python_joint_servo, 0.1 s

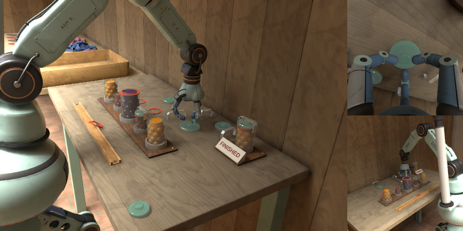R joints 3 32 97 0 42 -90, 498 -30 30, 0 0 -100, 6 100 0, 31, tips 0 -24 133, 21 12 133, -20 11 133. Torso joints 216. Base. Camera -39 -840 491, 45 79 -42, 87 -49 2
arm.servo_j([0.056, 0.551, 1.686, 0.008, 0.732, -1.575])
arm.gripper.move(0.031)
arm.move_thumb(0.000, -0.024, 0.133)
arm.move_index(0.021, 0.012, 0.133)
arm.move_middle(-0.020, 0.011, 0.133)
torso.move(0.216)
base.move(0.000, 0.000, 0.000)

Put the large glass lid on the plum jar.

arm.servo_j([0.055, 0.555, 1.691, 0.005, 0.719, -1.572])
arm.move_thumb(0.000, -0.023, 0.133)
arm.move_middle(-0.021, 0.011, 0.133)
